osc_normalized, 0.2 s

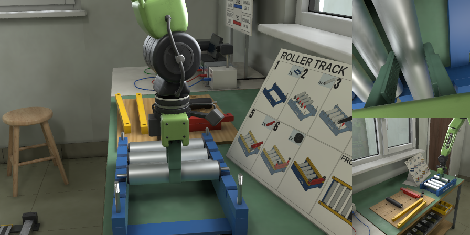R 719 -183 66, 0 0 -100, -44 -90 0, 37. Base. Camera 351 -797 434, 49 81 -32, 85 -53 -2

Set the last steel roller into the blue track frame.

[0.000, 0.001, -0.089, 0.000, 0.000, 0.000, 0.99, 0.000, 0.000, 0.000]
